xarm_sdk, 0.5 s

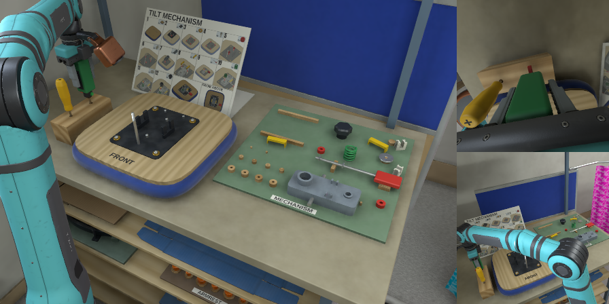R 760 -60 158, 0 0 -100, 73 -68 0, 54. Base. Camera -415 -235 739, 76 -18 -63, -25 -97 -1
arm.set_servo_cartesian([760.1, -60.2, 158.2, -179.9, 0.2, 46.9])
arm.set_gripper_position(416)
base.move(0.0, 0.0, 0.0)

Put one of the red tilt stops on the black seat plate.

arm.set_servo_cartesian([760.5, -60.0, 182.0, -179.9, 0.2, 46.9])
base.move(0.1, 0.0, 0.0)
